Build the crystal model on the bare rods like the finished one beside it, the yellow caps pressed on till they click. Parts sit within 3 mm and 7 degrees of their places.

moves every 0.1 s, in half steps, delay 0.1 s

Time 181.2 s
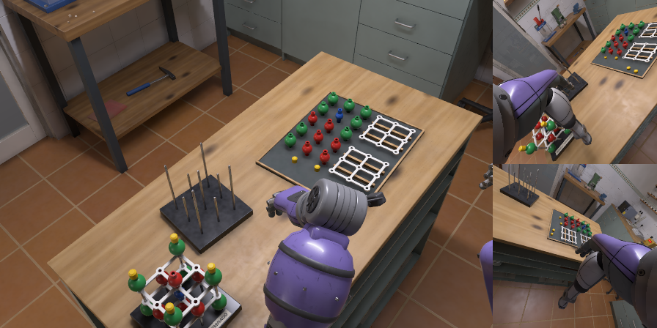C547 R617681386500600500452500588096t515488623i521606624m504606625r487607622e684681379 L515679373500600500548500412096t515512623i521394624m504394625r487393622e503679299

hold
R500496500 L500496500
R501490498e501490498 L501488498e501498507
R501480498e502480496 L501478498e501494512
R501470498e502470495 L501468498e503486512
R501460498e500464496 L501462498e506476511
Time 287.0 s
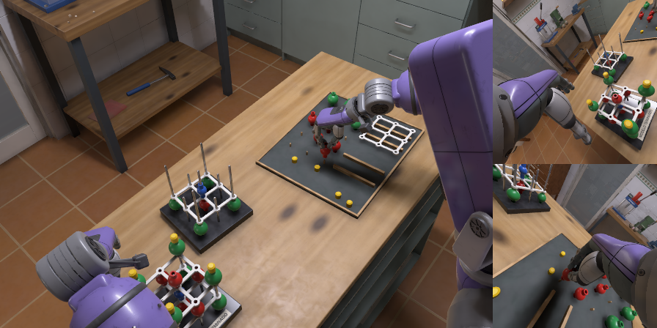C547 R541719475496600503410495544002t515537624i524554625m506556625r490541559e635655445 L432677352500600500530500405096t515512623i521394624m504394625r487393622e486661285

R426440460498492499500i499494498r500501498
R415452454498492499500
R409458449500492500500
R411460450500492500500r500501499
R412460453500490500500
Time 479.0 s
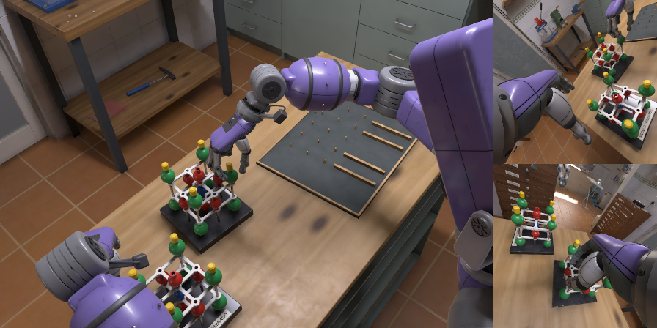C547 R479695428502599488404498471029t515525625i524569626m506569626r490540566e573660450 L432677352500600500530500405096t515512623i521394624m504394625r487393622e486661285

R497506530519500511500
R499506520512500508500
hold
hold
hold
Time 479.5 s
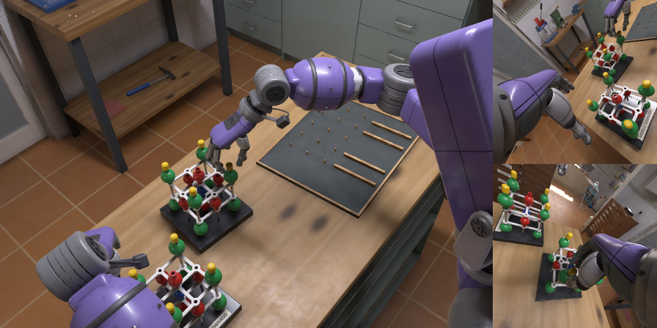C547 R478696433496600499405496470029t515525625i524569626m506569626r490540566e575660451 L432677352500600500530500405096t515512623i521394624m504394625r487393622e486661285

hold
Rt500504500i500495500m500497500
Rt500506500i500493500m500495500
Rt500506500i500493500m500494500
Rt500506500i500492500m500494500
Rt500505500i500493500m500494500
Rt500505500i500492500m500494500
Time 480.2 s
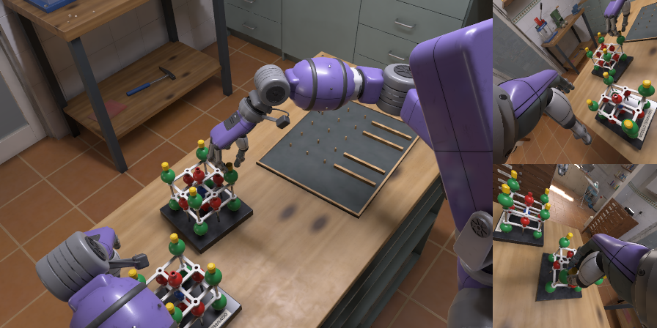C547 R478696433496600499405496470013t515532625i524559626m506562626r490540566e575660451 L432677352500600500530500405096t515512623i521394624m504394625r487393622e486661285

Rt500506499i499495499m500499499
Rt500503499m500498499
R502500501t501505498i499496498m500496498r500500498
R502496501r500500497
R500492500r500500497
Rr500500497
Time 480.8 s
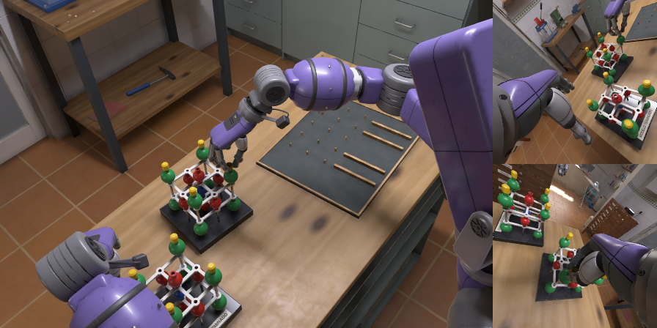C547 R478696433496600499405496470008t515535624i525556626m507560626r490540564e575660451 L432677352500600500530500405096t515512623i521394624m504394625r487393622e486661285

hold
hold
Rt500502499i499498499m500498499
Rt499500500i500501500m500499500r500500501
Rt500499500m500501500
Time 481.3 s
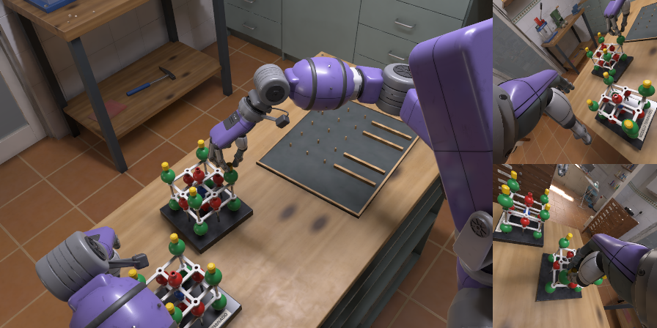C547 R478696433496600499405496470010t515534624i525557626m507561626r490540562e575660451 L432677352500600500530500405096t515512623i521394624m504394625r487393622e486661285

Rt500499500i500502500m500502500
Rt500498500i500502500m500502500
Rt500497500i500503500m500503500
Rt500493500i500510499m500506499r500500501
Rt500495500i499508499m500504499r500500502
Rt500497500r500500503
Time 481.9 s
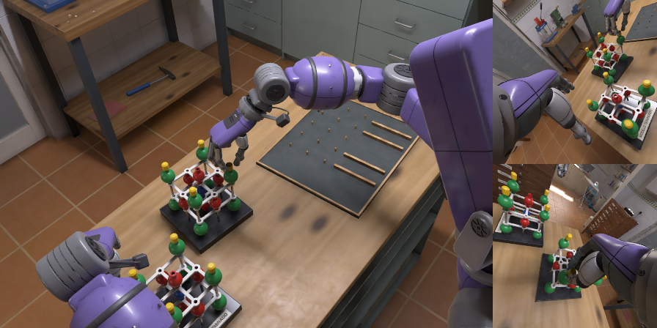C547 R478695433496600499405496470021t515528624i525564626m507566626r490540563e575660451 L432677352500600500530500405096t515512623i521394624m504394625r487393622e486661285

Ri499501500m499500500
hold
hold
R500482500t500497500i500502500m500502500
R501462498t500492500i500508500m500508500
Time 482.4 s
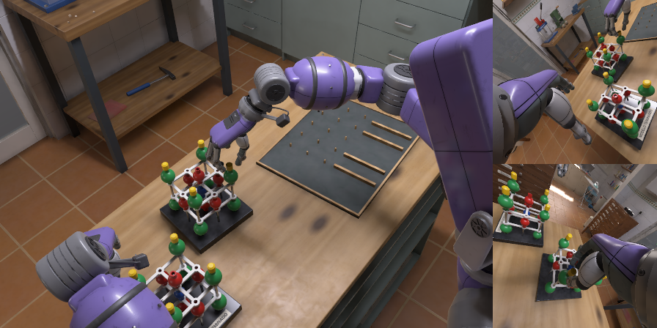C547 R478694433496600499405496470026t515526624i523567625m506567625r490540566e575660451 L432677352500600500530500405096t515512623i521394624m504394625r487393622e486661285

R505438494t500488500i500512500m500512500
R513426482
R532440453
R548466425
R558484413e530486508
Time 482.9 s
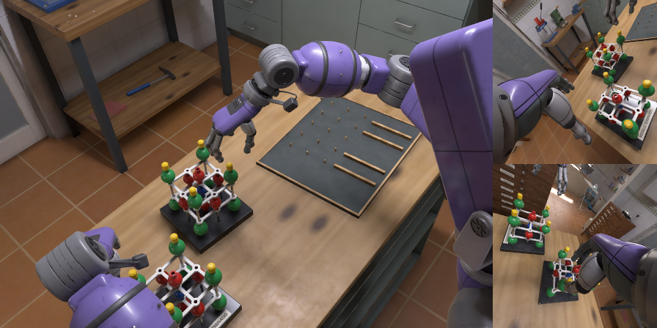C547 R484680424496600499405496470049t514515624i523579625m506579625r490540566e577655452 L432677352500600500530500405096t515512623i521394624m504394625r487393622e486661285

R560488409
R559492411
R554494417
R541494438
R527496458
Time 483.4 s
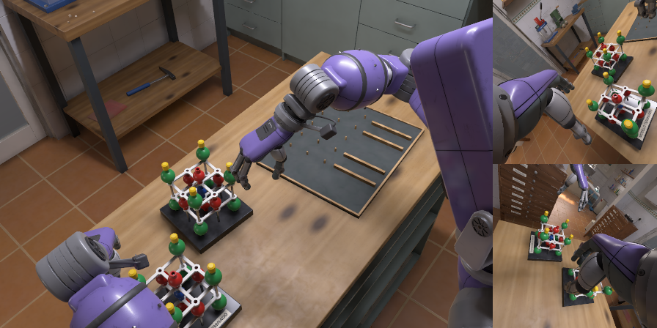C547 R500677401496600499405495470049t515515624i523579625m506579625r490540566e581653453 L432677352500600500530500405096t515512623i521394624m504394625r487393622e486661285

R512500479
hold
R500500500
hold
hold
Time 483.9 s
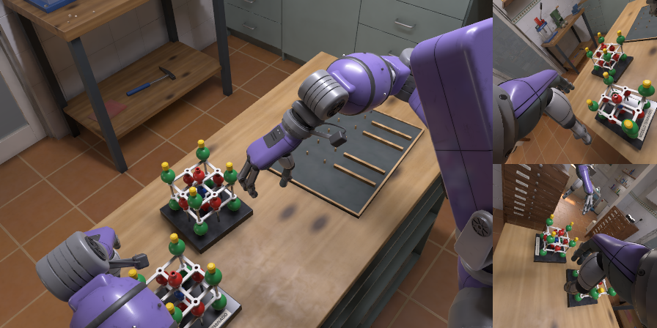C547 R501677399496600499405496470049t515515624i523579625m506579625r490540566e581652453 L432677352500600500530500405096t515512623i521394624m504394625r487393622e486661285

hold
hold
hold
hold
hold
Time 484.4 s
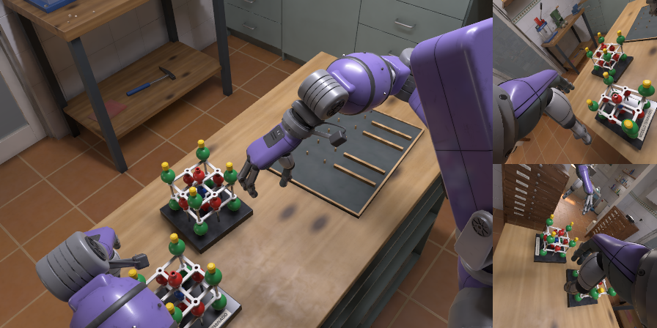C547 R501677399496600499405496470049t515515624i523579625m506579625r490540566e581652453 L432677352500600500530500405096t515512623i521394624m504394625r487393622e486661285

hold
hold
hold
hold
hold
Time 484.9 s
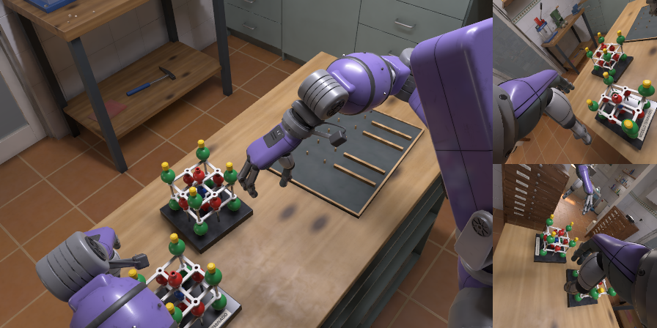C547 R501677399496600499405496470049t515515624i523579625m506579625r490540566e581652453 L432677352500600500530500405096t515512623i521394624m504394625r487393622e486661285

done
